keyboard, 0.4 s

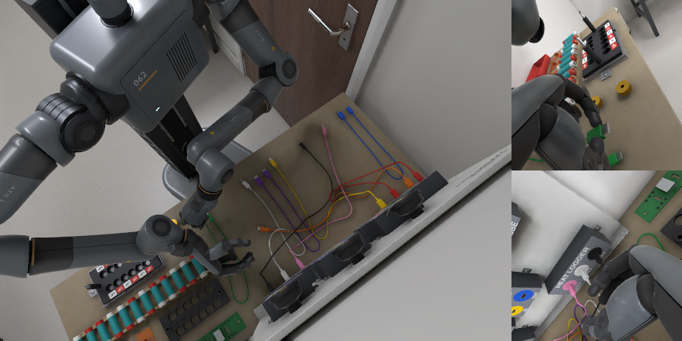R -84 777 57, 93 20 29, 11 63 -77, 24, tips 17 26 124, 25 67 124, 6 67 124, -13 40 67. L -231 867 164, -1 100 -7, 66 6 75, 4, tips 17 -31 107, 25 -58 109, 6 -44 68, -13 -40 60. Base. Camera 911, -7 94 33, 100 8 0

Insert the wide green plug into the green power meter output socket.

R> a4 r1 w7 k1 e3 l1 L> d57 r16 w12 i24 q18 j19 x4 middle 0 0 -3 ring 0 -1 -2
